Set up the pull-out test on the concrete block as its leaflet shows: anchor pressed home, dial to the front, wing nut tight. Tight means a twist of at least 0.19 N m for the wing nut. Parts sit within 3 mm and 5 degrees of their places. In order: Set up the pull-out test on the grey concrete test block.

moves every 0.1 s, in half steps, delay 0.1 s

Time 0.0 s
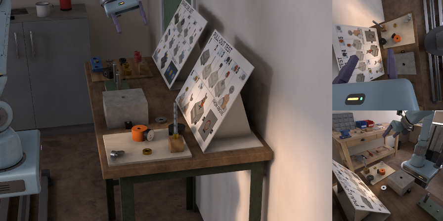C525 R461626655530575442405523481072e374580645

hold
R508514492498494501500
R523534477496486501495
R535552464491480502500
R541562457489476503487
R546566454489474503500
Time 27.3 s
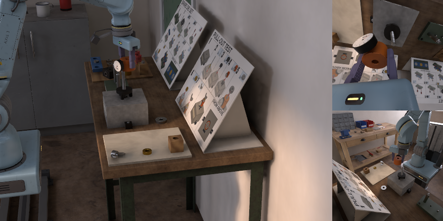C525 R458659679500600500445500583049e388583644

R492494529500538500500
R495496526500538500500
R496496522498538499500
R495498519498536499500
R495500517500534500500
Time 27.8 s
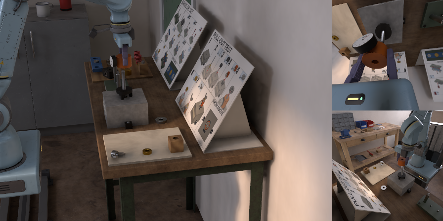C525 R456659686500600500478500598049e388584647

R497508512500524500500
R498516506498512499500
R499512502
hold
hold
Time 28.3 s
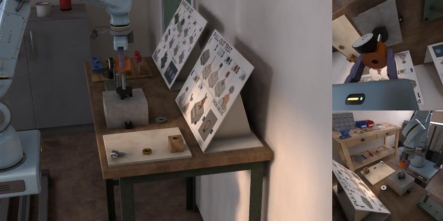C525 R456662689500600499493501600049e389584649

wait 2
R502498499502504501500
R502502499501506502500
R502510499
R502520501500502500500
R500536500
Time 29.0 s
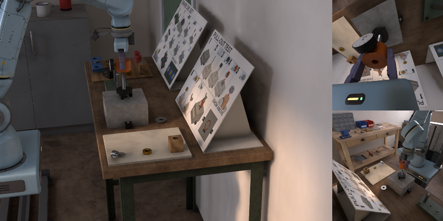C525 R457664689499600501496499600049e390585649

R500552500
R500558500
R500554500
R500540500
R500522500
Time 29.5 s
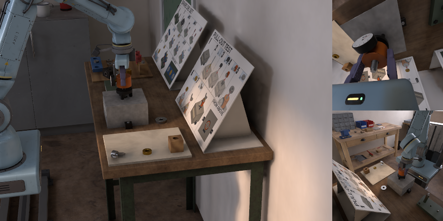C525 R456678688499600501496499600049e395587651

hold
R500500500
hold
hold
R500496500
R500496500500500500500
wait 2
R500500500500500500518
hold
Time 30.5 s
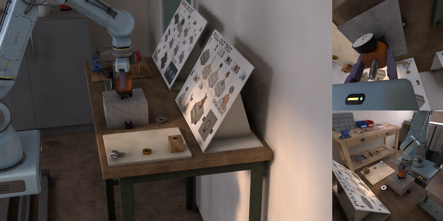C525 R456680688500600501496499600049e396587651

hold
hold
R499494502
R499476504
R500450506
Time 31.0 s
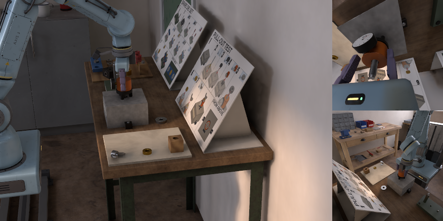C525 R456680689500600501496499600067e396587651

R503420505
R511420499503506505500
R529454491505518512500
R552492485508528517496
R567516481507532519500
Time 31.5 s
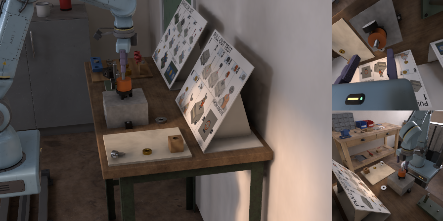C525 R460663689496600503503497600067e394586649

R579526476507534519493
R584542475507532519500
R582556475505530518500
R573572476503528518500
R564586480502526517500
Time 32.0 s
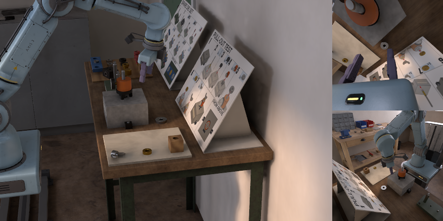C525 R480672682481597513533494594059e416598650

R552596485502524517500
R538592490503520513500
R525580492501516511500
R516558496500510506500
R507528498
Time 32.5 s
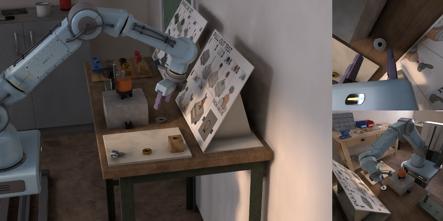C525 R493696678470593519553499585059e435616651

R501506498500502500500
hold
hold
R493514502
R484530506498502499500
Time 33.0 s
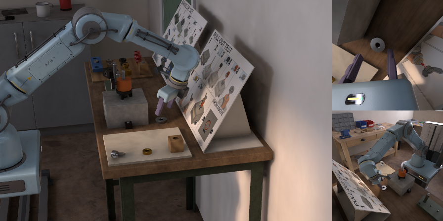C525 R494700678469593520555500584059e437618651

R482540505
R483540502500502500500
R490528497
R496516499
hold
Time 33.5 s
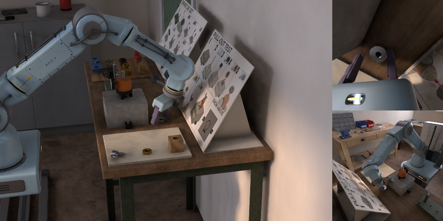C525 R490709678470593520556500583059e437619651

hold
R501500498500500500460
R501500498500500500460
R500500500500500500460
R500500500500500500460
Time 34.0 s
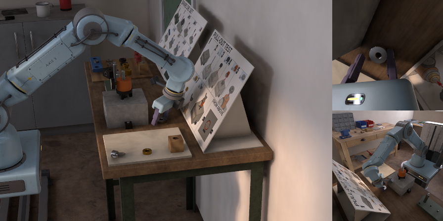C525 R490710678470593520556500583050e437619651

R500500500500500500461
hold
hold
hold
R504480501
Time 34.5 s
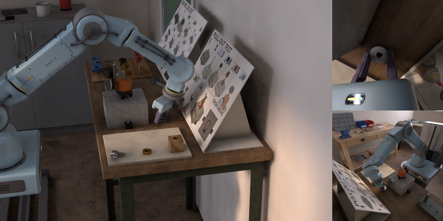C525 R490710678470593520556500583038e437619651

R510458501
R513432504498506499500
R515416506496514499500
R503410505497524497500
R487416501495532496500
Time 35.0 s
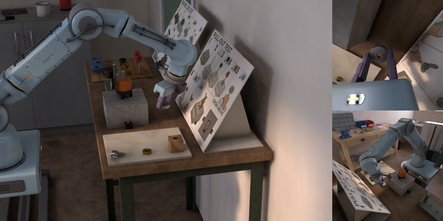C525 R493694679472594520562501578038e434615652

R477426500495536496500
R474432503495536496500
R470440502497536497500
R469448500497536497500
R468456502499536498500
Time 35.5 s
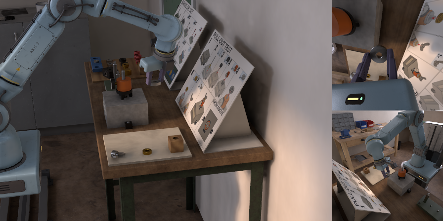C525 R486675680483596524585501553038e420601652

R466460501499536498500
R465466501499536498500
R465470501500536500500
R465476501500536500500
R463480500501536498500
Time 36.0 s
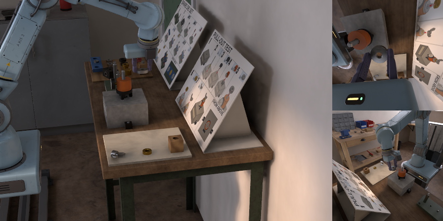C525 R477665680494596527598500520038e404591651

R465484501502534499500
R466486501502536499500
R468490502504536499500
R470492502504534499500
R473494501506536500500
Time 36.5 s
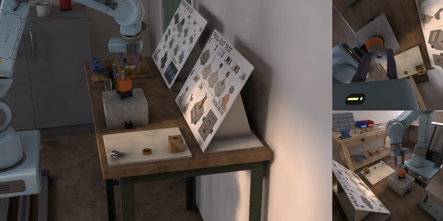C525 R467661680506595530599498486038e390585649

R475496501506536500500
R480498499506536500500
R484502500506532500500
R489510501506522500500
R494518500502510501500
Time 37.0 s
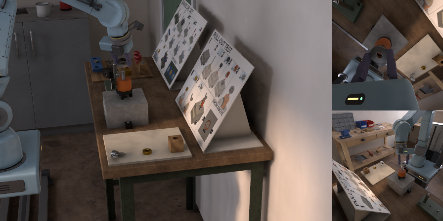C525 R462661681517593532589499455038e380582646

R498514499
hold
hold
R502502501502500499500
R502508499
R502514499
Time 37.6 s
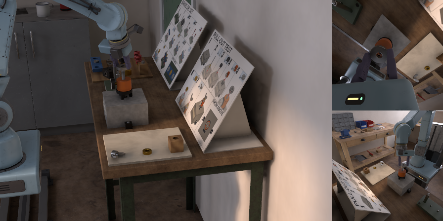C525 R461664681518593532588500453038e380581646

R502520501
R499530502
R500538500
R500530500
R500518500
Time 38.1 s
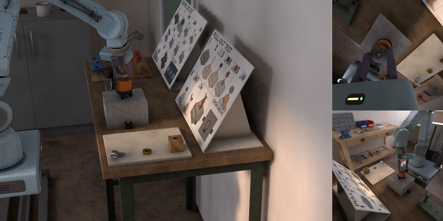C525 R462671681518593533588500452038e383582647

R500508500
hold
hold
R500500500500500500500
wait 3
R500500500500500500518
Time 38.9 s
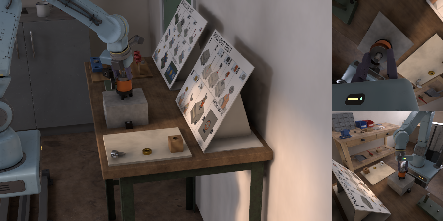C525 R462673681518593533588500452038e384583648

hold
hold
hold
R502494501
R504478499
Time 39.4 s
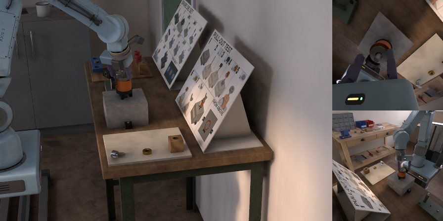C525 R462673681518593533588500452056e384583648

R508466486501500498500
R511470460505504495500
R517486436510506492500
R522514421513506489500
R521538415515506490496
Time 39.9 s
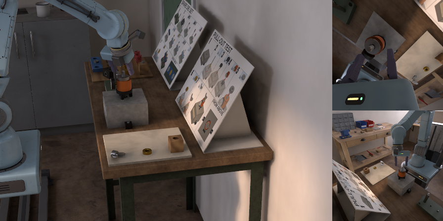C525 R464667672522591536587499450056e382582644

R523544409515508490500
R524544407516508488494
R523542409516508488500
R522542411515508490500
R522542413515506490497
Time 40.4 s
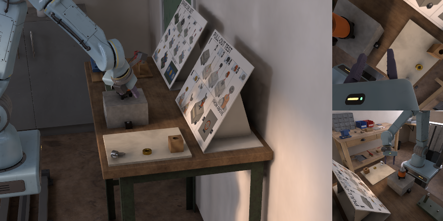C525 R470678647534582547583498444050e391584637

R522542411515506490496
R522542411515506490500
R523542409516506488500
R521540408516506488500
R520540412515506490500
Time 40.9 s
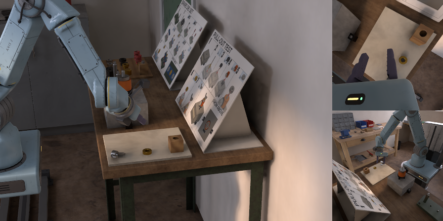C525 R476690623545570555579498438046e407592624

R517532430512506493500
R511522453510504494500
R504510476
hold
hold
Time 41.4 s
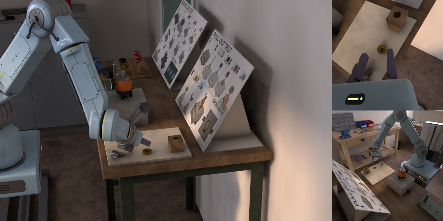C525 R479697606551561560576500435046e417601610

hold
R508514510499502502500
R513530522
R513542527499502502500
R508542525499504502500
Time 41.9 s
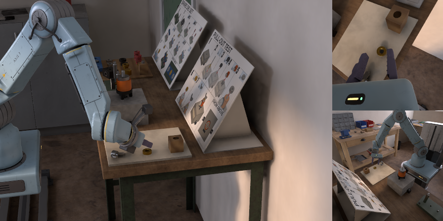C525 R481700608551561560576500435046e419602611

R503530518
R500514506
hold
R500502500
R500500500500500500460
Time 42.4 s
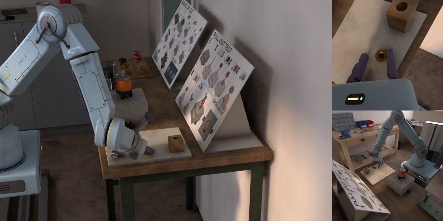C525 R482707612552562559574501433046e423606612

R500500500500500500460
R500500500500500500460
R500500500500500500463
hold
hold
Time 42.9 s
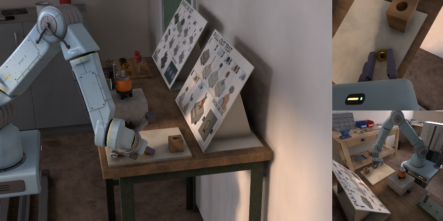C525 R482707612552562559574501433026e423606611

hold
hold
R499480502
R495460509
R486448536
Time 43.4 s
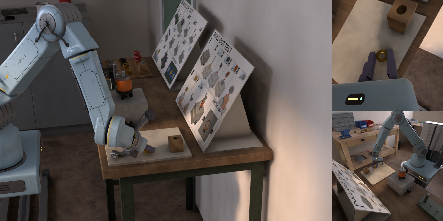C525 R482704612552562559574501433026e422605612

R479446563500502500500
R472444579
R470446585500502500500
R470450585500502500500
R469448589500502500500
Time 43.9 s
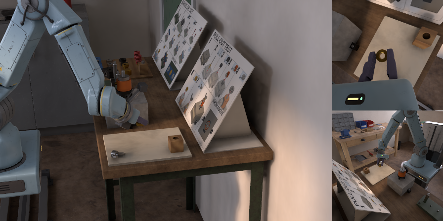C525 R476689631553562558573501432026e408592624

R470448587500504500500
R470448587
R470448587501502498500
R470448587501502498500
R470448585
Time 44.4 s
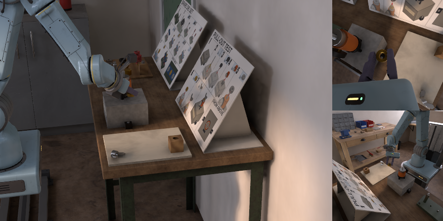C525 R468675655556562556571500430026e387583635

R470448587500502500500
R468448587500504500500
R471452581
R480476557502502499500
R492504529
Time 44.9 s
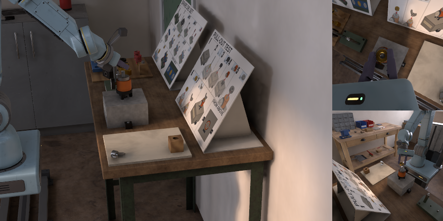C525 R460662678557561555569500428026e369579637

R497510510
hold
hold
hold
R504504499499500502500
R508508500499500504500
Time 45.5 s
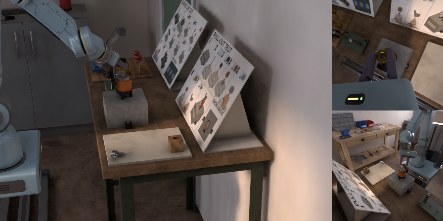C525 R459663680557561555569500428026e369579638

R508514500499500504500
R504520499
R500520500
R502520501
R502518501
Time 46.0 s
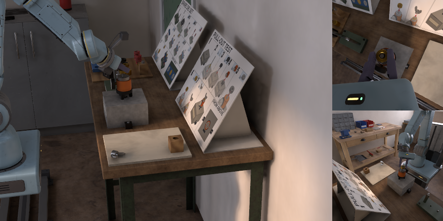C525 R460667680556562554569501428026e373580639

R502516501
R502510501
hold
hold
R500500500
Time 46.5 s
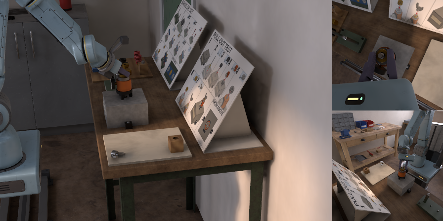C525 R460670680556562555569501428026e375580639

hold
hold
hold
R500500500500500500518
hold
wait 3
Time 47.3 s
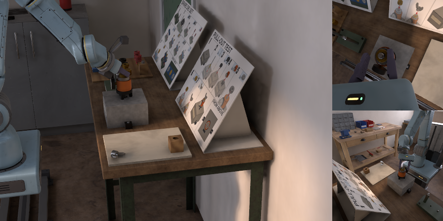C525 R460670680556562554569501428044e375580639

R500486494
R496470484
R491472464500506508500
R490484447499512518500
R493504436499516525500
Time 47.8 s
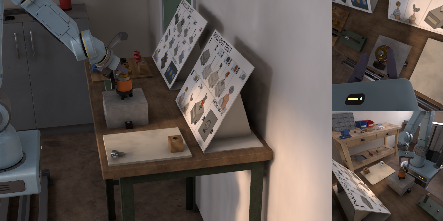C525 R459665676555564554568503426044e370579637

R496522432498518529503
R498532431497522532500
R497532429497524532507
R497532429498524531500
R497532429498524529506
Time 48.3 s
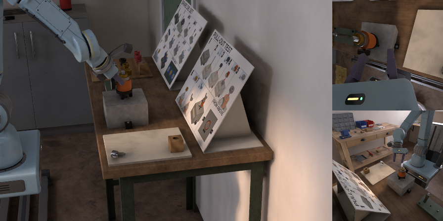C525 R458670658546578544550518415053e370579635

R496532431496526528500
R497530429495526528505
R498530431493526527500
R496530431493528527505
R496528431493528525500
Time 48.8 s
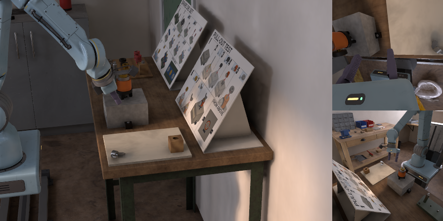C525 R456679638532589531522525406064e378580634

R496530431492528523503
R499530429490528522500
R496530431490530522500
R496528431490530522500
R496528431488530522500
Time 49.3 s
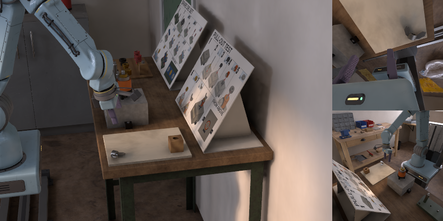C525 R455687619518597517490519402072e389583634

R496528431486528519500
R496528431487528517500
R498524439488526515500
R497520451491522512500
R499512473494512507500
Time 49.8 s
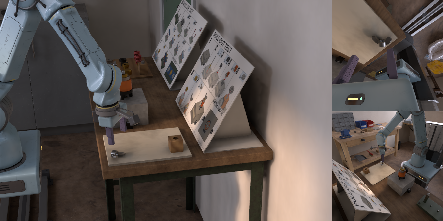C525 R454694600503600503462504408072e402589634

hold
R500500500
hold
hold
R499512504498502499500
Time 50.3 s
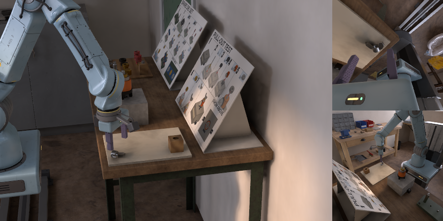C525 R454696597500600501457501410072e405590635

R498526508
R499536510499502502500
R500540508499504502500
R500538506
R500532506
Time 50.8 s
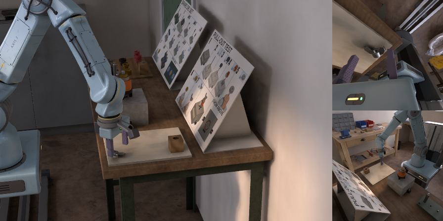C525 R453703599500600500455499411072e410593635

R501524504
R501514502
hold
R500502500
R500500500501500498476
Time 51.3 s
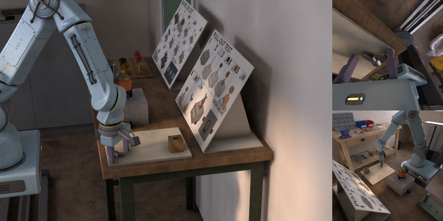C525 R453708599499600499455499411072e414595635

hold
R500500500500500500500
hold
hold
hold
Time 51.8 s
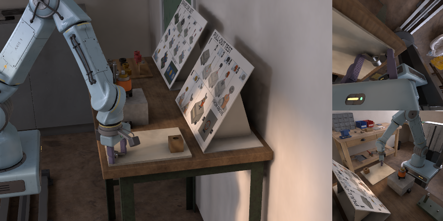C525 R453708599500600500455500411056e413595635

hold
R500500500500500500490
hold
hold
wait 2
R501480502
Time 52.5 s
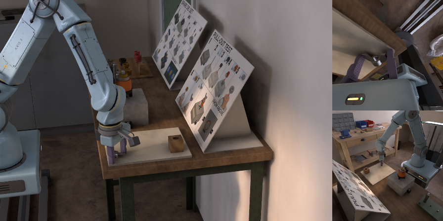C525 R453708599500600499455499411055e413595635

R502462507502498499500
R502458521508490494500
R503466534515480490500
R504470545520474487500
R507472552525474486500
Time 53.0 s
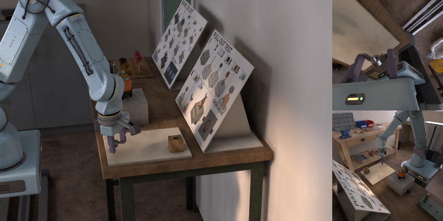C525 R454700604504600505462507408055e406590635

R507474552523474484500
R505476549522474481500
R505474549520474479500
R507474550520476479500
R505474549520476479500
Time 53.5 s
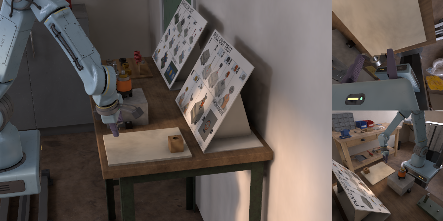C525 R456693618516595528489530405055e397586630

R505474551518476478500
R507474552519476476500
R507474550519478476500
R505474549518478474500
R505472549516478471500
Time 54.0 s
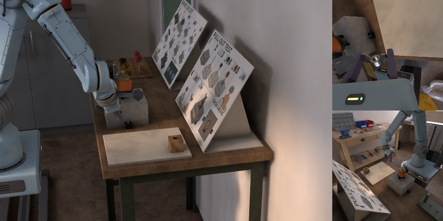C525 R458686632527583549518545413055e392584628

R505472549516480471500
R505472549516480471500
R505472549516480471500
R505472549515482469500
R505472549515484469500
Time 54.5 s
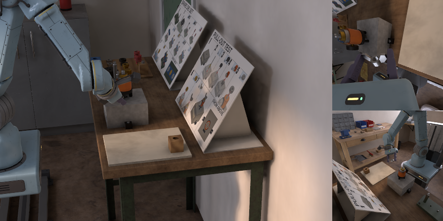C525 R460679645536566566547548426055e389584628

R503472549515484469500
R506472547513486466500
R506472547513488466500
R504470547513488466500
R504472547513490466500
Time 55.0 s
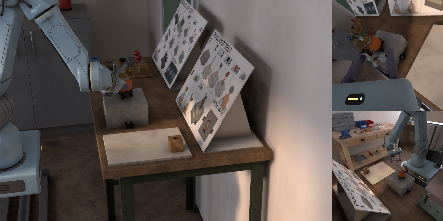C525 R461671659544544578570538440055e389584628

R504472547514490464500
R504472547512492464500
R504470547511494466500
R504470547512496464500e517506498
R504472545512496464500
